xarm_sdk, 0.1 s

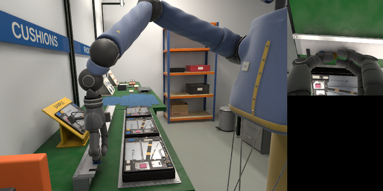R 811 182 847, -2 0 -100, 0 -100 0, 5, tips 0 -14 159, 15 13 160, -15 13 160. Base. Camera 692 769 1163, -7 -98 -18, -100 7 -3
arm.set_servo_cartesian([810.9, 181.6, 847.3, -180.0, 1.3, 0.3])
arm.set_gripper_position(29)
arm.move_thumb(0.0, -14.4, 158.6)
arm.move_index(15.2, 13.2, 159.9)
arm.move_middle(-15.2, 13.2, 160.2)
base.move(0.0, 0.0, 0.0)

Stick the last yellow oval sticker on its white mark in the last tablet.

arm.set_servo_cartesian([810.5, 182.6, 849.9, -179.9, 1.4, 0.3])
arm.set_gripper_position(14)
arm.move_thumb(0.0, -13.4, 157.6)
arm.move_index(15.2, 11.2, 158.9)
arm.move_middle(-15.2, 10.2, 159.2)
